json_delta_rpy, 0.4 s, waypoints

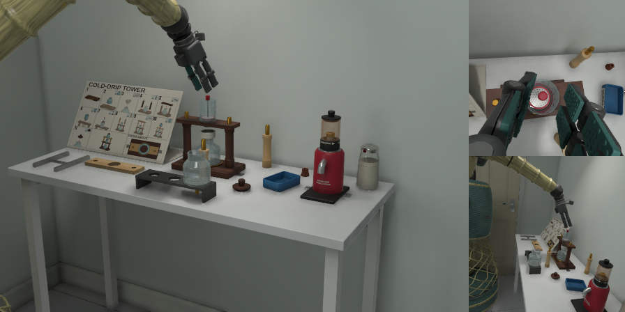R 890 -26 289, 47 10 -88, 22 -97 1, 37. Camera 123 -1739 631, 43 85 -30, 89 -45 0

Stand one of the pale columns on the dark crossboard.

{"arm": {"position": {"x": -45.3, "y": -51.6, "z": -15.5}, "rotation": {"roll": 0.0, "pitch": -0.7, "yaw": -2.7}}}
